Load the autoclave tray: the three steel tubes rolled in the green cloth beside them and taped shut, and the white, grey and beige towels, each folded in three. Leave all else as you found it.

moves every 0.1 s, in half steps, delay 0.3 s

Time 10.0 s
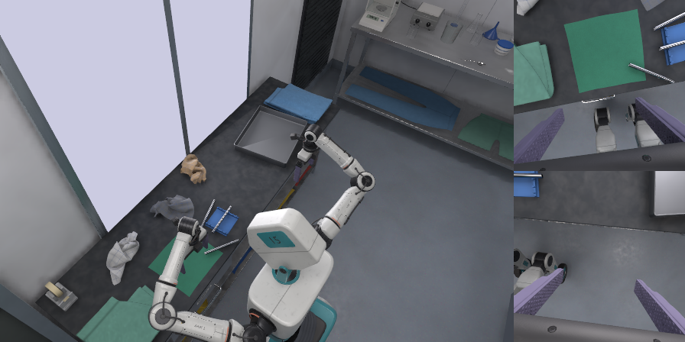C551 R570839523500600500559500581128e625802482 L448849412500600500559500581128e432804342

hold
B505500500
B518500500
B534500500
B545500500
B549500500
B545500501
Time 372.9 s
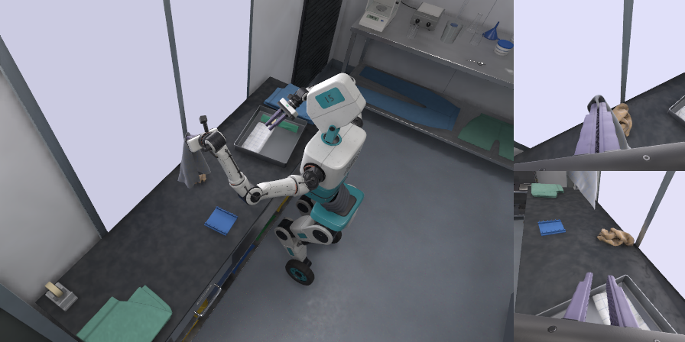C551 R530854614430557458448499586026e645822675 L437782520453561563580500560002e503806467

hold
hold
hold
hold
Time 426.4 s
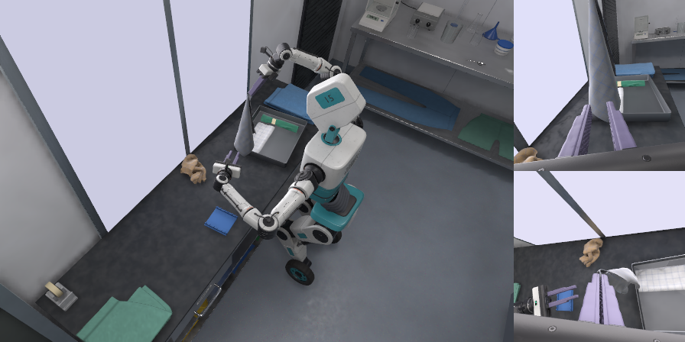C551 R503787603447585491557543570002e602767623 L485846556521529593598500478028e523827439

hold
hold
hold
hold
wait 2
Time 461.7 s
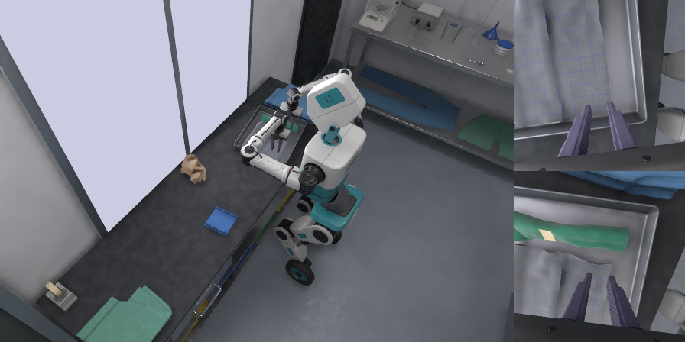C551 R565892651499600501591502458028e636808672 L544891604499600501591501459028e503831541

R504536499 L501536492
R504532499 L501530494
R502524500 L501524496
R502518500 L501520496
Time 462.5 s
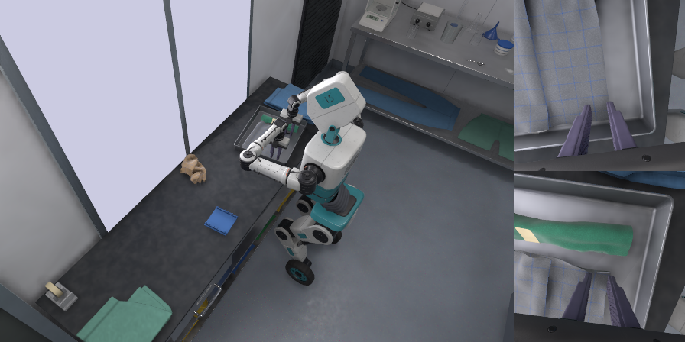C551 R567905651499600501591501458028e635814673 L544904601499600501591501459028e502838538

hold
hold
R500500500
R500504500 L500504500
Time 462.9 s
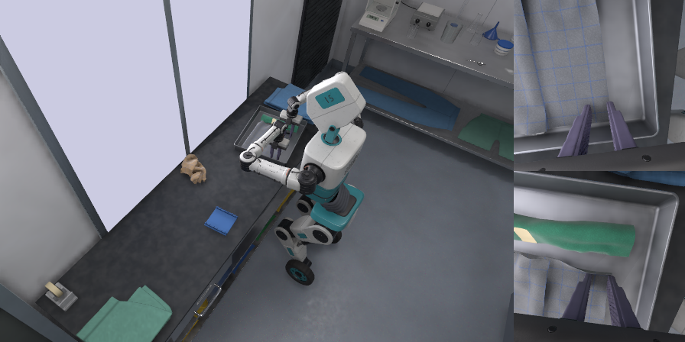C551 R567906651499600500591501458028e635814673 L544906601499600501591501459028e502839538

hold
R500504500 L500504500
R500504500
L500504502
R500506500 L500504502
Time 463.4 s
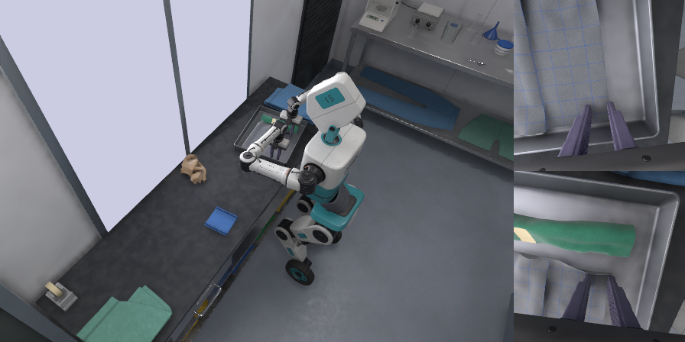C551 R567907651499600500591502458028e635815673 L544907601499600501591501459028e502839538

hold
R500506500500500500496 L500504500500500500496
L500506500
hold
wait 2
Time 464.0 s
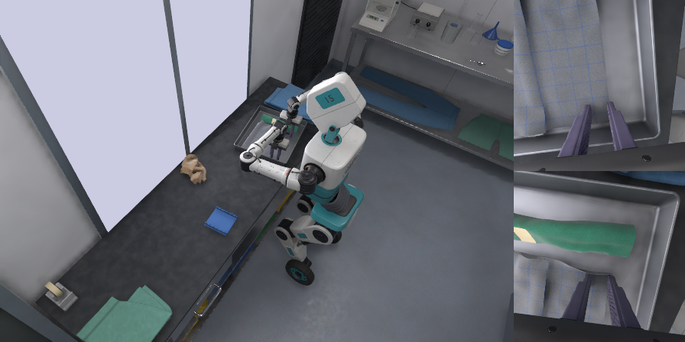C551 R567907651499600501591502458028e635815673 L544907601499600501591501459028e503839538

R500506502
R500506502500500500496 L498506502500500500496
hold
R498504502
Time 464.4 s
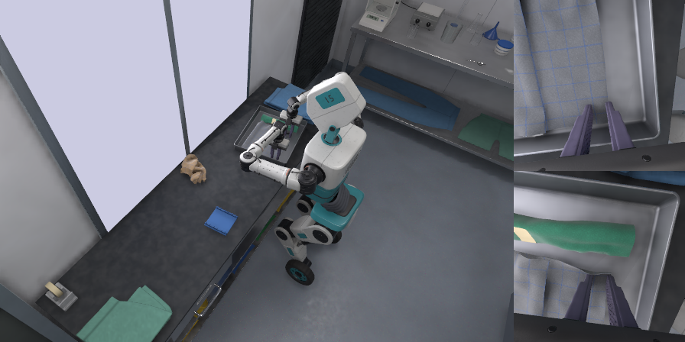C551 R567907651499600501591501458024e635815673 L544907601499600501591501459024e503839538

R498506502 L498504500
R500506500500500500496 L498506500500500500495
R500506500 L498506502
R500506502500500500497
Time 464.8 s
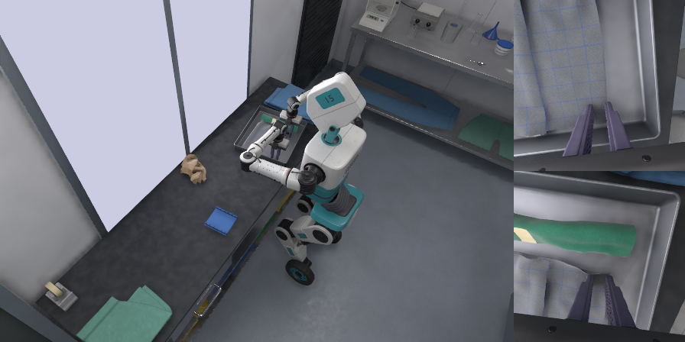C551 R566907651499600500591501458020e634815673 L544907601499600501591501459020e503839538

hold
R500506502500500500497 L498506500500500502496
hold
L496506501500500500500
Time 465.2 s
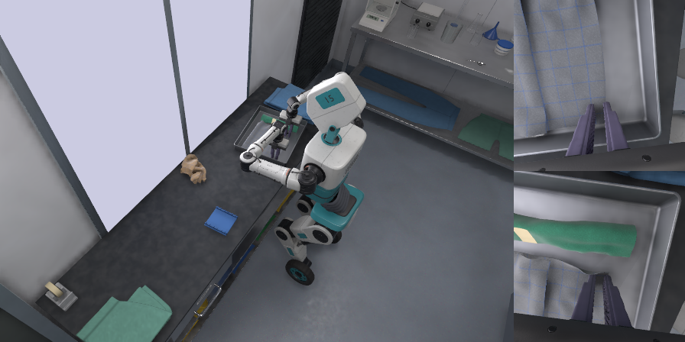C551 R566907651499600500591501458014e634815673 L544907601500600501591501459016e503839538

R498508500
R498508502500500500497 L498506500500500500497
R500506502500500500506 L498508500500500500497
R500506502 L498506500500500500497
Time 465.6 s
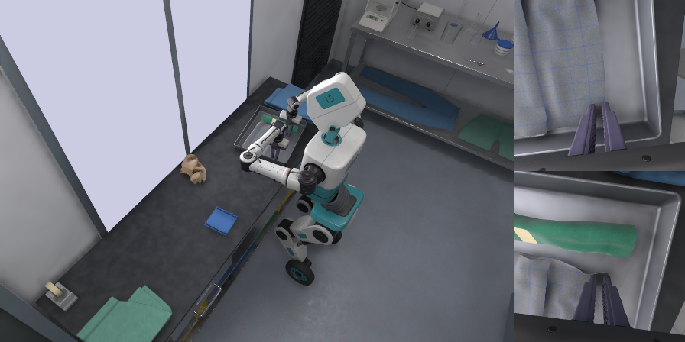C551 R566907651499600500591501458011e634815673 L543907601499600501591501459012e503839538

hold
R500508502500500500497 L498508500500500500505
hold
R500506502 L498506500
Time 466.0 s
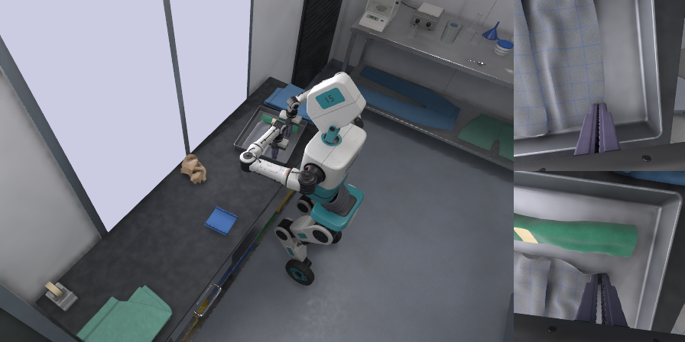C551 R566907651499600500591502458008e634815673 L543907601499600501591501459003e502839538

R500506502500500500506
hold
hold
R500508500 L498508500
hold
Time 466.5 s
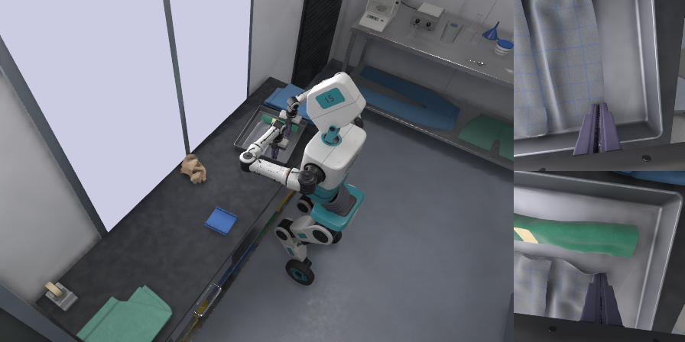C551 R566907651498600500591502458000e634815673 L543907602500600501591501459005e502839538

hold
L498506500
R500506500
L498508500
hold
R502508500
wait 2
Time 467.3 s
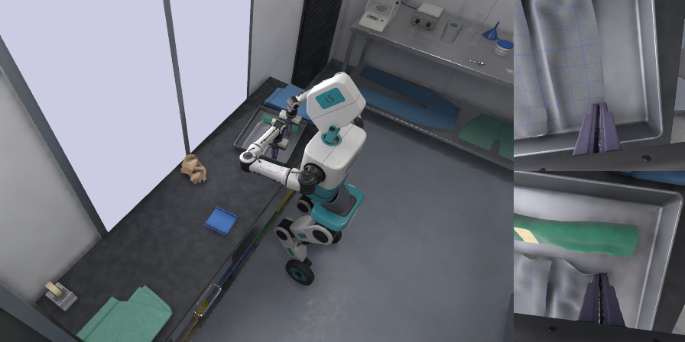C551 R566907651498600501591502458003e634815673 L543907602500600501591501459005e502839538

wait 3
L498506500
hold
L498508500500500502497
hold
hold
L498508500500500500509
hold
hold
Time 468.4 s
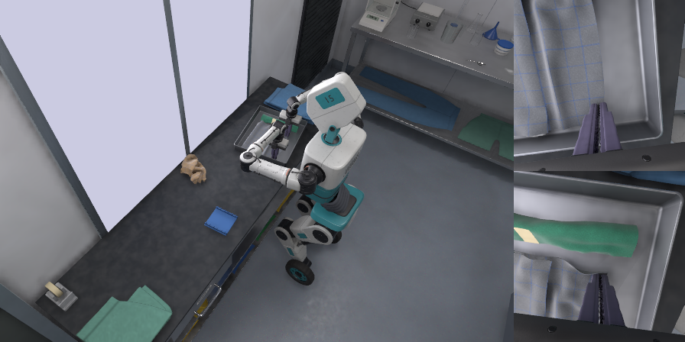C551 R566907651498600501591502458003e634815673 L543907602499600501591501459005e503839538

hold
L498508500498500500514
L498508500498500500503
R500508500500500498495 L500510500500500500491
L500508500500500500491
L500508500500500500491
L498508500500500500495
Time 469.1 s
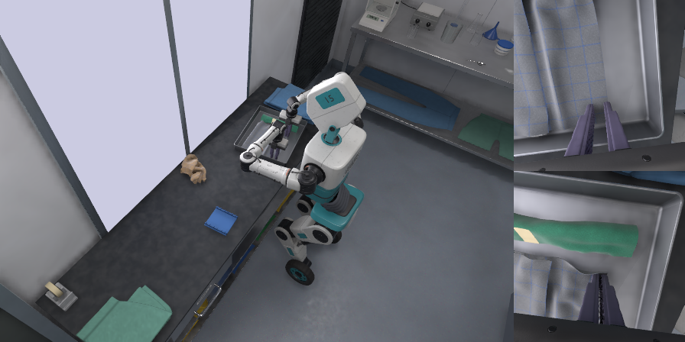C551 R566907651498600501591502458003e634815673 L543907602499600501591501459018e503839538

hold
hold
hold
L500506500
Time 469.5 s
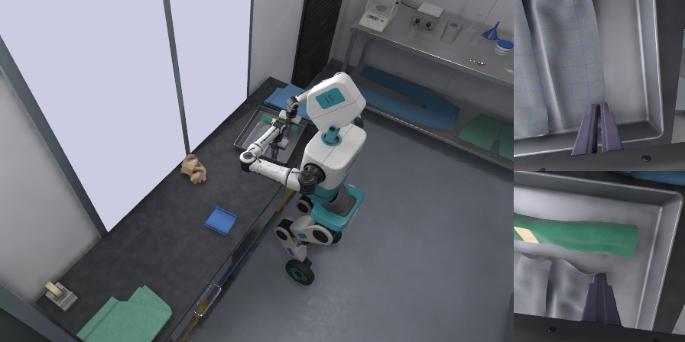C551 R566907651499600501591502458000e634815673 L543907602499600501591501458007e502839538

hold
hold
L500508500
hold
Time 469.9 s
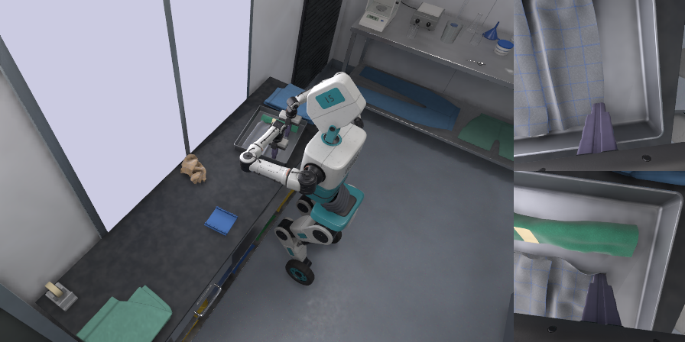C551 R566907651499600501591502458000e634815673 L543907602499600501591501458000e502839538

hold
L500506500
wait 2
R500502502498500500500 L498502500
R500496502 L498496500
R500492502498498498500 L498492500498500500500
R498488502498498498514 L498490500498500500514
R495492503498500500510 L498494502500500500510
R495498503500500500520 L496498501500500500520
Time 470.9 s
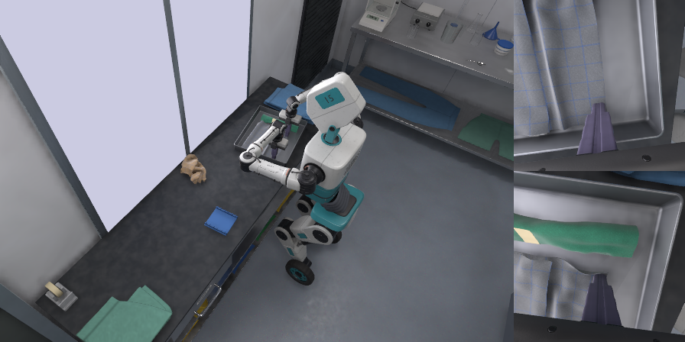C551 R566906651499600500591501458000e634815673 L542906602499600501591501458000e502839538

R495500503 L493498503
R493500503500500500524 L493498503500500500530
R493500503 L495500503
R496500501 L496502501
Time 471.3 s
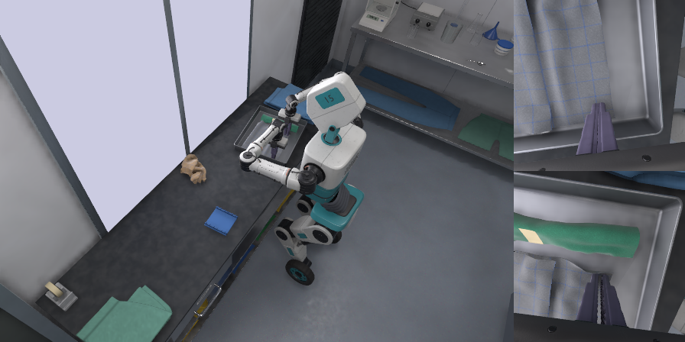C551 R565905652500600499591500459014e633814673 L542905602500600500591500458010e502839538

R498500500
hold
L500500500
hold
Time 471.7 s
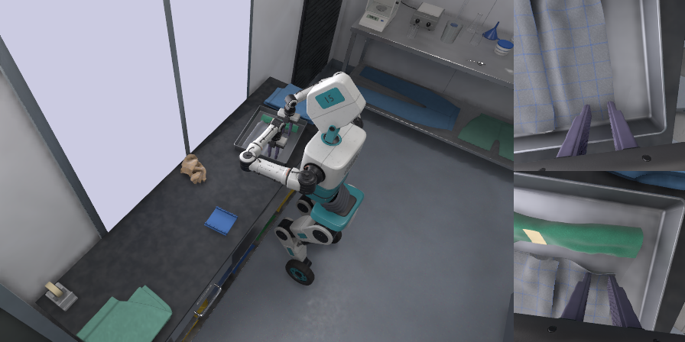C551 R564905652500600499591500459030e632814673 L541905602500600500591500458030e502838538

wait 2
R500502500 L502504498
R502504498 L507508497
R503506496502500500500 L509510497
R502508498 L507508497
L502506498
R500504500 L500504500
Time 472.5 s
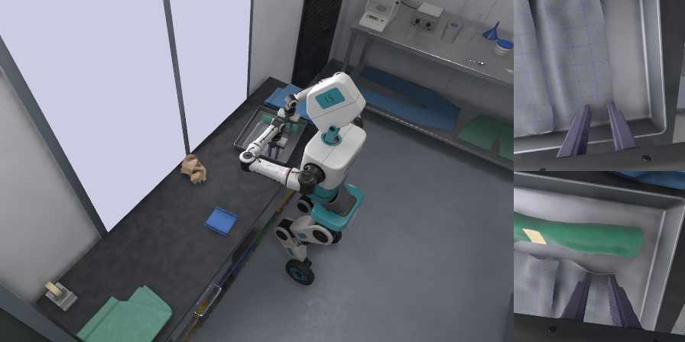C551 R564905652500600499591500459030e632814673 L541906602500600500591500458030e502839538

hold
hold
hold
R500502500 L500504500
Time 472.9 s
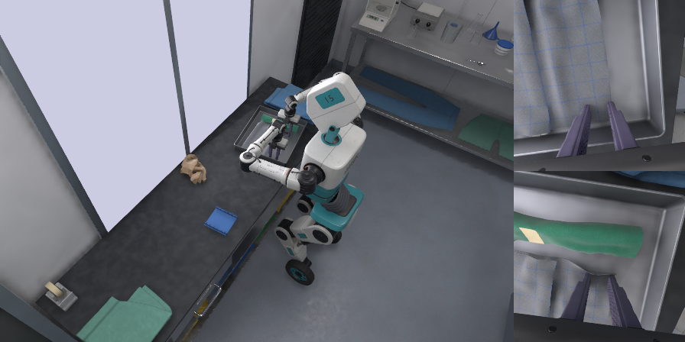C551 R564906652500600500591500459030e632815673 L542907602500600500591500458030e502839538

R500506500 L500506500
R500508500
R500510500
R500512500 L500508500
hold
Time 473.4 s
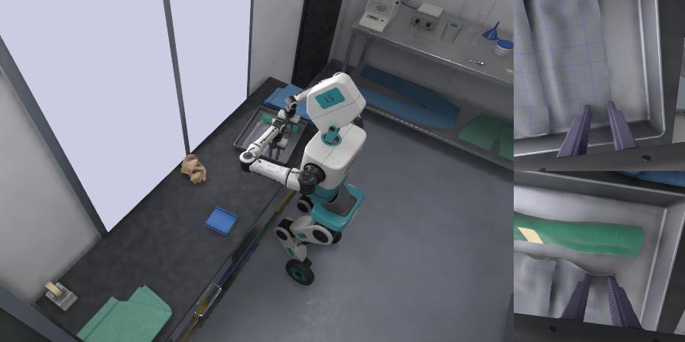C551 R564907652500600500591500459030e632815673 L542907602500600500591500458030e502840538

R500510500
R500508500
R500508500500500500496 L500508500500500500496
R500508502 L498506502
R498508502500500500492 L498506502500500500492
hold
R498510502500500500490 L496508501500500500497
hold
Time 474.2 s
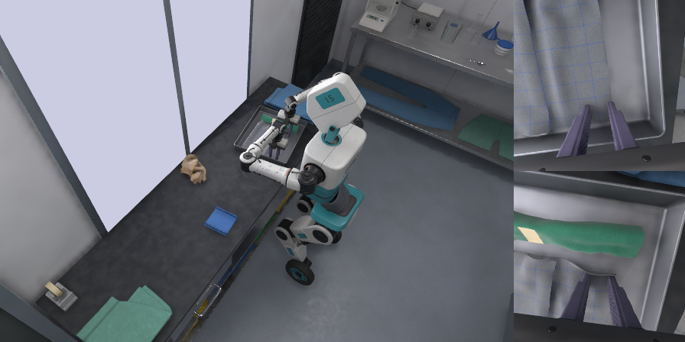C551 R564907652500600500591500459030e632815673 L542907602500600500591501458030e502840538

R498508502500500500496 L496506501500498500495
L495508503
R498510502500500500495 L495508503498500500496
L496508501
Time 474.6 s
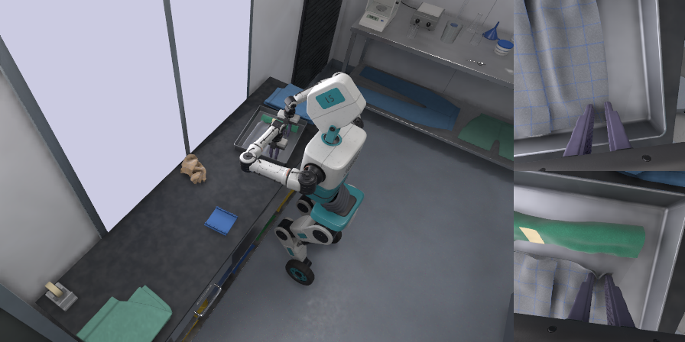C551 R563907652500600500591500459019e631815673 L542907602500600500591500458020e502840538

R499508504498500500497 L496508501500500500497
R497508504 L494506501
R497510504500500500497 L496508501500500500497
L496508501
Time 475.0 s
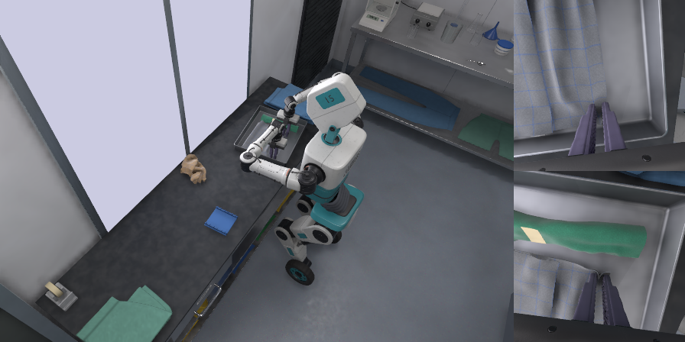C551 R563907652500600501591500459011e631815673 L541907602500600500591500459012e503840538

L496508499
R499508504
L496508499
hold
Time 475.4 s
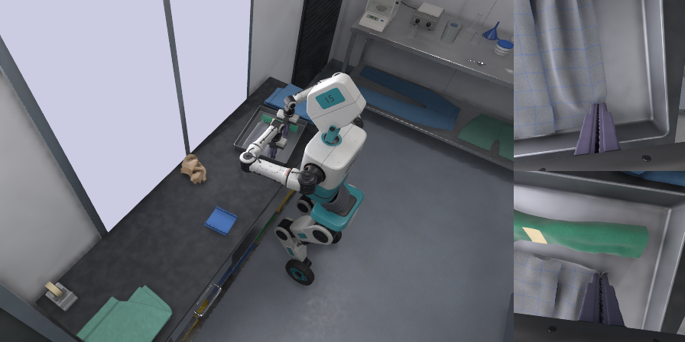C551 R562907652500600500591500459002e631815673 L541907602500600500591500459002e502840538

R500510502
L496510499
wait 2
R499496504 L494496501
R497484504 L491484503
R495472505 L493470503
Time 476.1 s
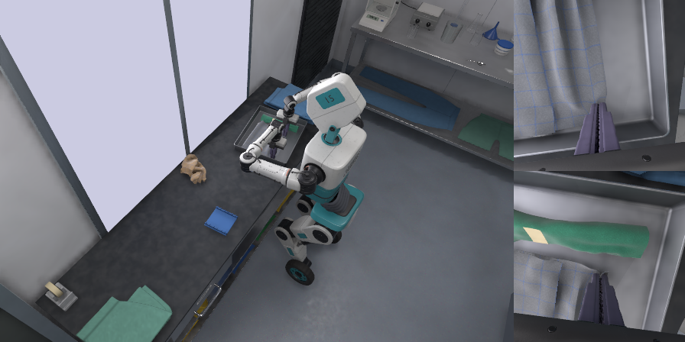C551 R562907652500600500591500459002e630815673 L541907603500600500591500458002e502840538

R495464503 L493462503
R491464505500500498500 L489462506498500500500
R485466508499500496500 L484464509
R480470509499500496500 L480468511498500498500
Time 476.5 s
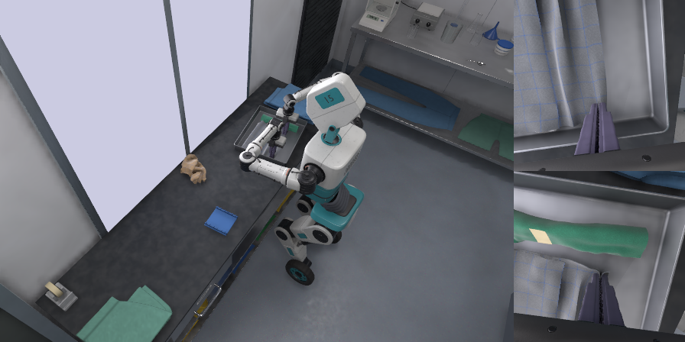C551 R562905653500600500591500459002e631814673 L540905603500600500591500459002e502838538

R476474510499500496500 L474472512497500495500
R471480513497500493500 L469478513497500493500
R469486515497500493500 L467482517497500493500
R467490515497500493500e459494489 L462488518497500495500
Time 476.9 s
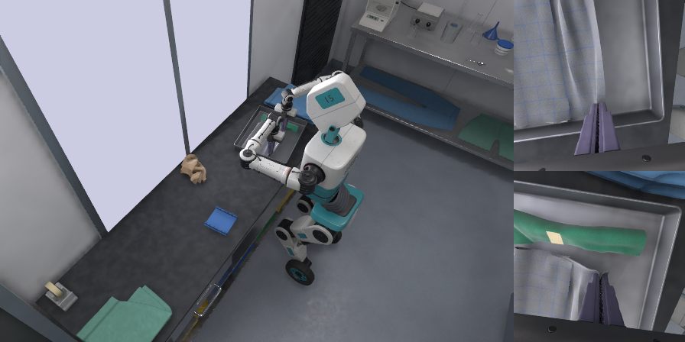C551 R559896654502600499591498459002e629812672 L536896605501600499591499459002e502834538

R467492517497500493500e456494486 L464492518497500495500
R464500518499500494500 L462500518497500493500
R467506517499500494500 L463506516497500493500
R469510515497500495500 L467512515499500494500
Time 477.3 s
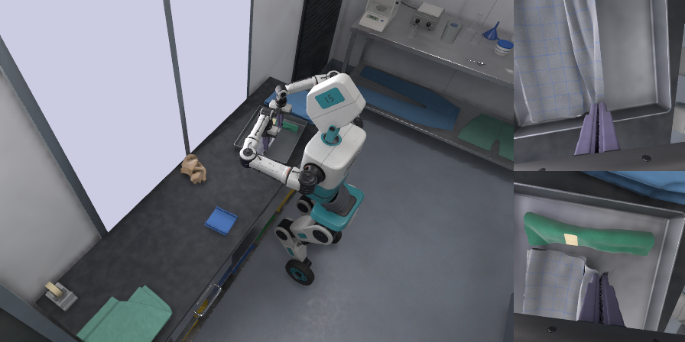C551 R552892657507600497591492459002e620811670 L529891608506600496591493459002e503832539

R471514513497500495500 L471514515499500496500
R475516514 L473518514
R478518512 L476520510
R482520509 L480520509
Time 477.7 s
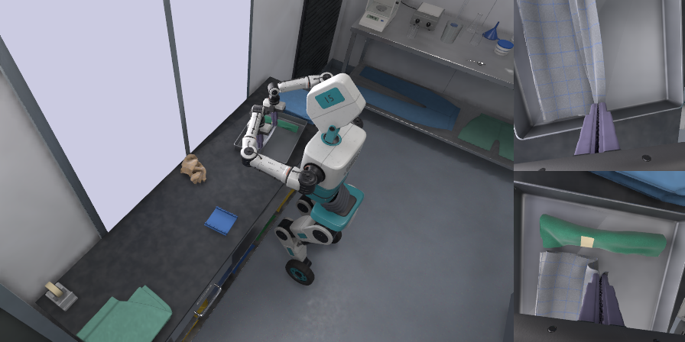C551 R545893661512599495590487459002e611812667 L521892611511599494590487459002e504833541

R485520508 L482520509
R489520506 L485522508
R491520505 L489522504
R491518505 L493520503
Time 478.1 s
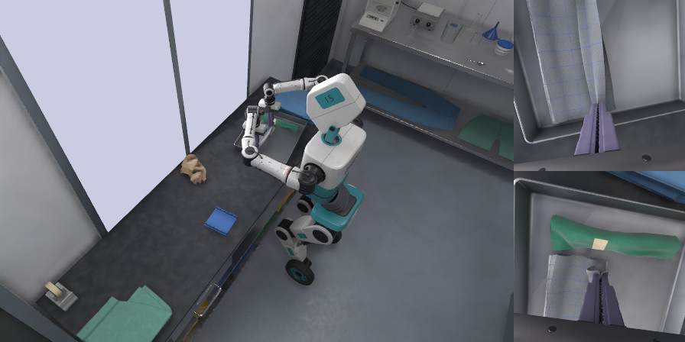C551 R540897663513599494590486459002e604816664 L516896614512599493590486459002e505835543

R493516503 L493516503
hold
hold
hold
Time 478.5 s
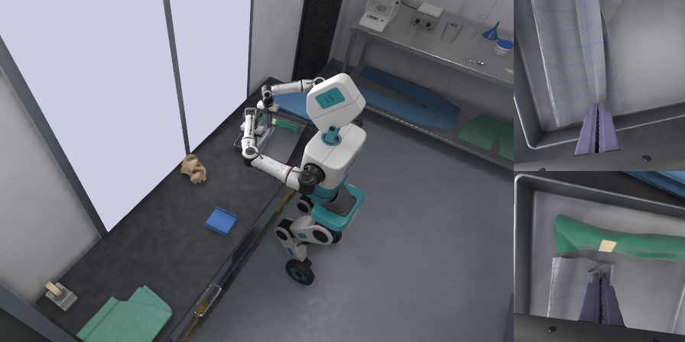C551 R537901664513599494590486459002e602819664 L513901615512599494590486459002e506837544

R500500502500500500505 L498500502500500500506
R498500502500500500508 L497500504500500498509
R496500501 L497500504
R496500501500500500512 L495502503502500500514
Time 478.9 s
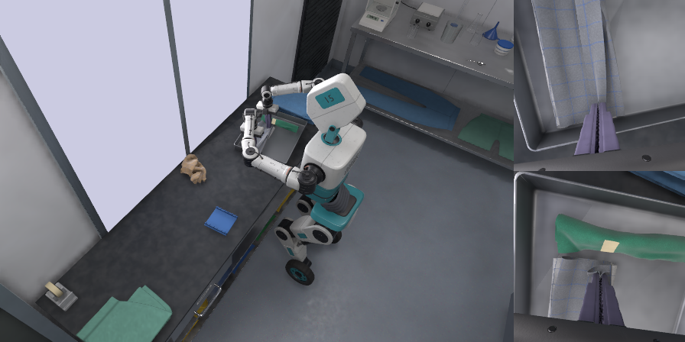C551 R537902664513599494590486459002e602819663 L513902615512599494590487459002e506837544

R496500501
L498498502
R498494500502500502500 L500494502
R498488498501500504500 L501488504502500502500e498486498
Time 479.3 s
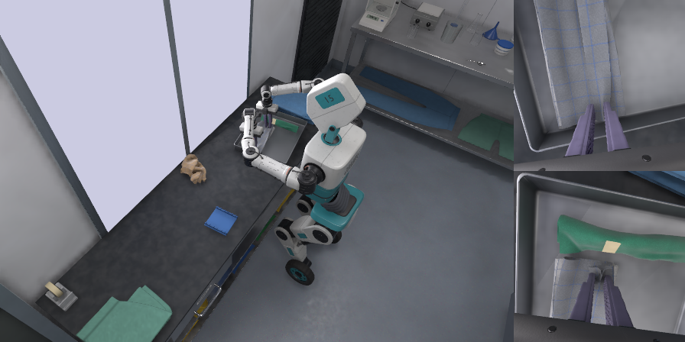C551 R536902665513599494590486459016e601819663 L512902616513599494590486459016e506837544

R499478496503500507500 L505480505503500505500
R499472494503500507500 L507472507503500507500
R499470494503500509500 L509470508503500509500
R497470493505500509500e520472503 L509470510505500509500
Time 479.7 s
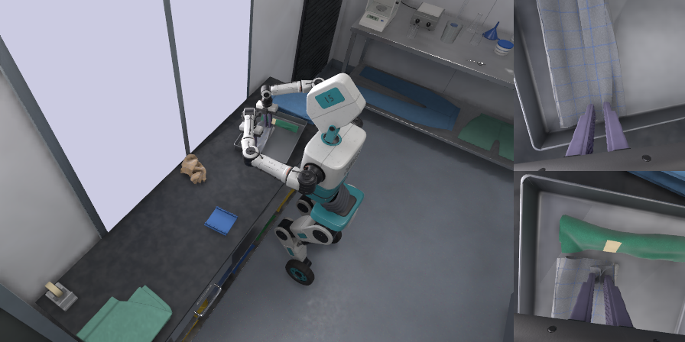C551 R536901665511599495590488459016e602818663 L512901616512599495590487459016e506836544

R499474494503500507500e514478502 L507476507503500507500
R499480494501500504500 L505482505501500504500
R500490498 L503490505502500502500
hold
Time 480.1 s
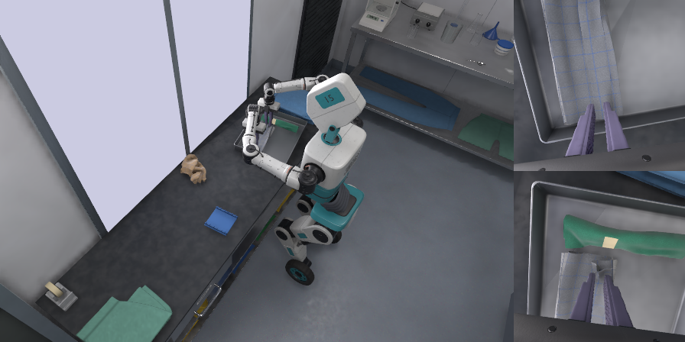C551 R536894663505600498591494459016e606814665 L514894618506600498591494458016e506832545

hold
hold
R498504489499500504500 L505502497501500504500
R495504479498502510500 L509506493503500507500
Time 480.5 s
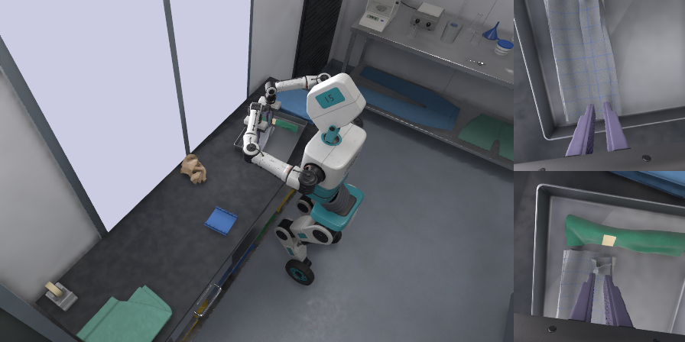C551 R536892663503600498591497459016e608812665 L514892619503600499591497459016e506831545

R497504469495502515500 L511508494505500509500
R496504465493500517497 L512510492504500511497
R494508462495500517500 L514512492506500513500
R495510461495502517500 L514514492506500513500
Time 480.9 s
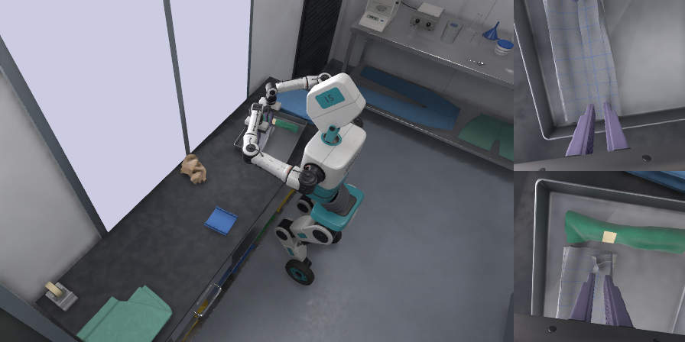C551 R535892660500600498591499458016e609812666 L515892618501600500591499458016e505831544

R496508463493502517500 L514512492506500511500
R495508469493500517500 L512512492505500509500
R496508477496500511500 L509514493503500507500
R499510484497502508500e508498501 L505514497501500504500
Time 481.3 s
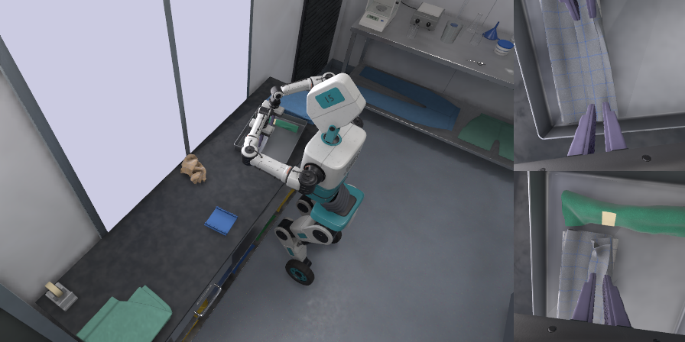C551 R534894652487599494590510457013e616813669 L518895617491600504591510459013e504832542

R499514492e504500501 L502516498502500502500e500500500
R500518498 L500518500
R500522500 L500518500
R500524502 L500518500
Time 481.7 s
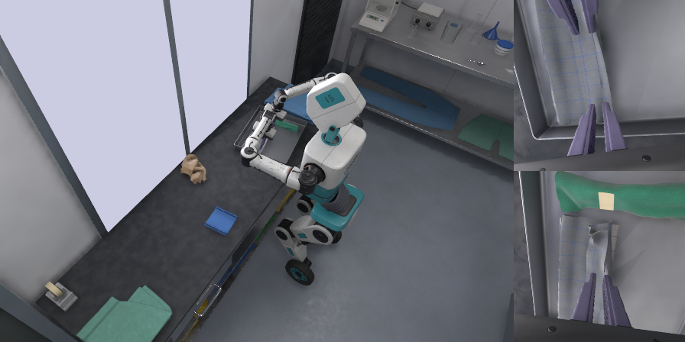C551 R534896647477597491588516456013e620814671 L520898615486599507590516459013e503833540

R500522500 L500516500
R500516500 L500514500
R500508500
hold
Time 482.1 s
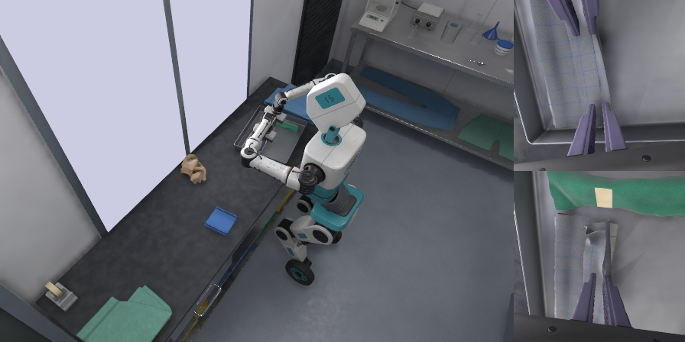C551 R533900647477597490588517456013e620816671 L520902615485599507590517459013e503834540

L500500500500500500497
hold
hold
L500500500500500500509
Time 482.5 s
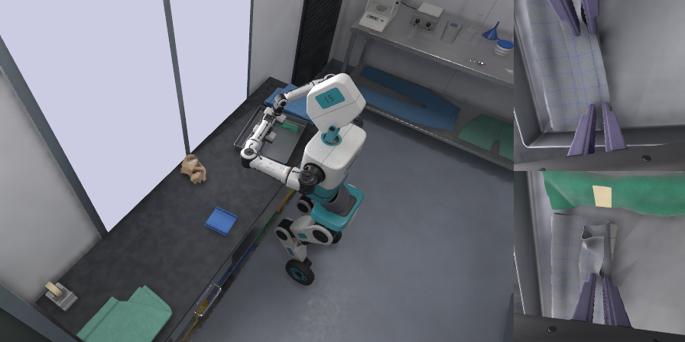C551 R534902647477597490588516456013e619817671 L520903615485599507590516459013e503835540

R500500500500500500497
R500500500500500500509
hold
hold
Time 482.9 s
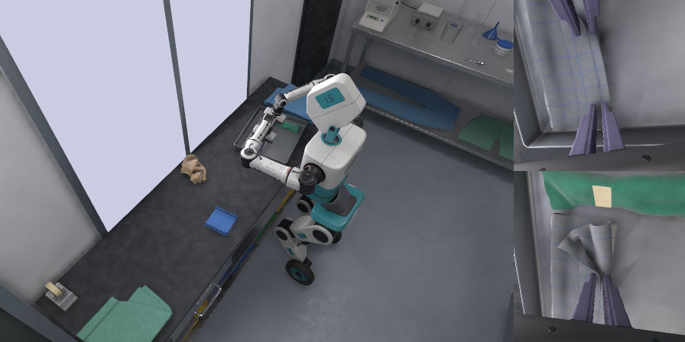C551 R534902646477597490588516456013e619817671 L520903615485599507590516459010e503835540

hold
hold
hold
R500502500
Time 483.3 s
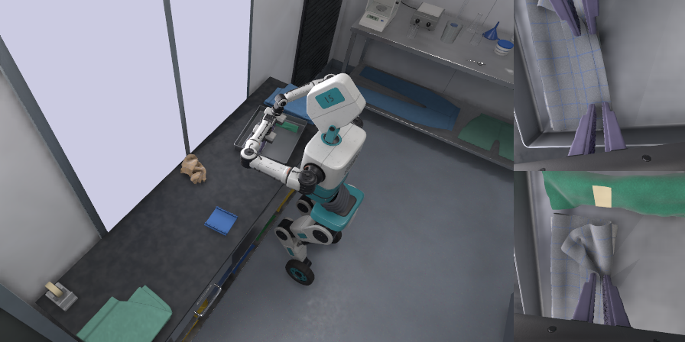C551 R534902646477597490588516456012e619817671 L520903615485599507590516459012e503835540

R500504500 L502504498
hold
L502502500
hold
L500502500
R500502500500500500505 L500502500500500500505
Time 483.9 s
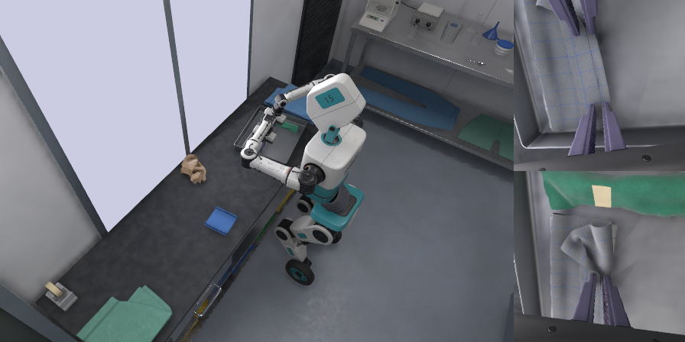C551 R534903647477597490588516456012e619818671 L520904615485599507590516459012e503835540

L500502500
L500502500
hold
L500502500
R500502500 L500502500
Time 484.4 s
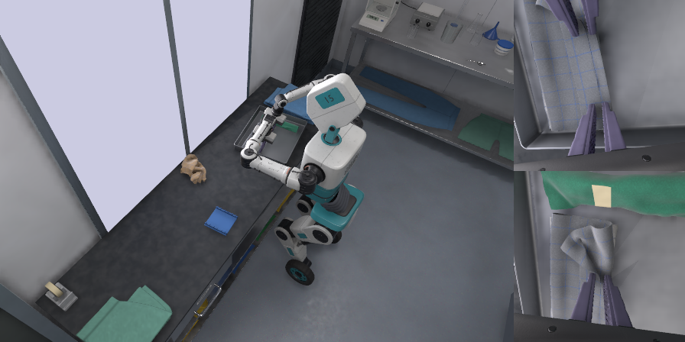C551 R534903647477597490588516456017e619818671 L521904615485599507590516459012e503835540

R498502500498498498505 L498504502498500498505
R496502501497498493500 L496504501495500493500
R495500503495498491505 L495504503495500491505
R496500501495498491500 L495502503497500491500
